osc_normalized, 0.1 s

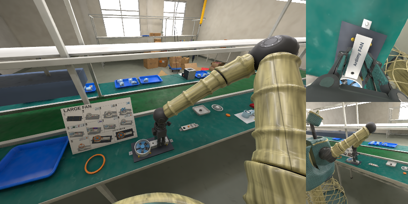R 530 -131 45, 0 0 -100, -99 -13 0, 37. Head -10 36. Camera 137 -16 658, 80 -15 -58, -18 -98 0

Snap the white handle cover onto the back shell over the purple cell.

[-0.001, 0.001, -0.005, 0.000, 0.000, 0.000, 0.48, 0.000, 0.000]
